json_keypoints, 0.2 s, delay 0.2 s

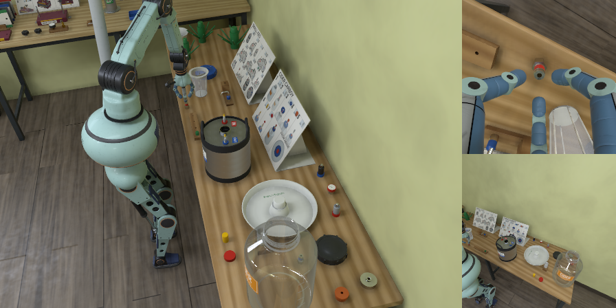R 265 377 75, 0 0 -100, 7 100 0, 35, tips 0 -26 146, 22 13 146, -22 13 146. Base. Camera 166 -1625 1460, 12 73 -67, 98 -21 -6
{"arm": {"points": [265.0, 377.3, 195.0, 263.3, 349.7, 74.9, 267.5, 405.0, 75.0], "thumb": [0.0, -25.8, 146.3], "index": [22.2, 12.7, 146.3], "middle": [-22.4, 12.9, 146.5]}, "base": [0.0, 0.0, 0.000]}

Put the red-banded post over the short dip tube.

{"arm": {"points": [264.6, 378.0, 188.0, 263.1, 351.3, 67.8, 267.1, 406.3, 68.1], "index": [22.3, 12.7, 146.2], "middle": [-22.5, 12.9, 146.4]}, "base": [0.1, -0.2, 0.000]}
